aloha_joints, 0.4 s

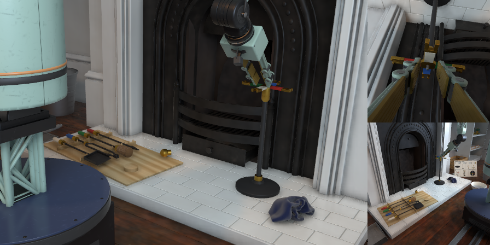R joints 30 73 117 -25 -55 -6, 791 -304 485, 72 -1 -69, 2 100 0, 38. Torso joints 9. Base. Camera -618 -953 794, 79 54 -30, 58 -82 3
[0.526, 1.267, 2.046, -0.445, -0.962, -0.103, 0.22, 0.009, 0.000, 0.000, 0.000]

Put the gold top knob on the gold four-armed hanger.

[0.488, 1.165, 2.045, -0.639, -0.757, -0.090, 0.24, 0.009, 0.000, 0.000, 0.000]
